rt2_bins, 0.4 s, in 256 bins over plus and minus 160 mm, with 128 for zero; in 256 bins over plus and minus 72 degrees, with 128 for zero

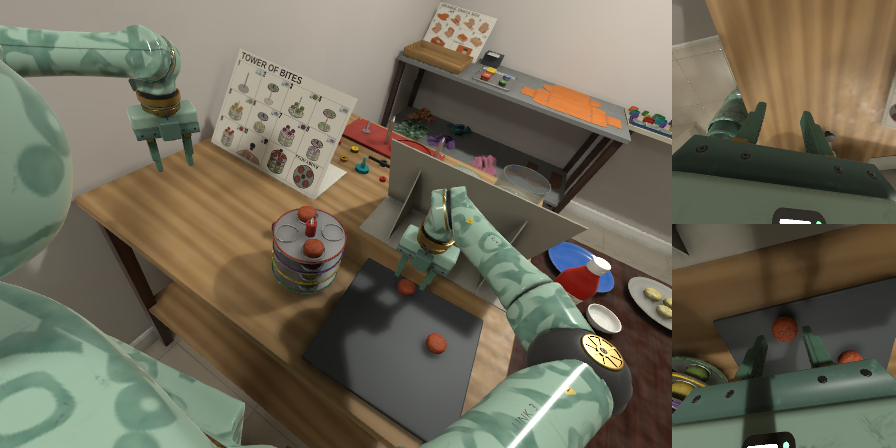R 572 -294 59, 0 0 -100, -18 -98 0, 49. L 529 263 179, 0 1 -100, 81 -59 0, 49. Base. Camera 98 -188 605, 70 13 -70, 34 -93 16

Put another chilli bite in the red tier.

0 127 128 113 128 128 128 148 128 128 128 128 128 128 142 128 128 128
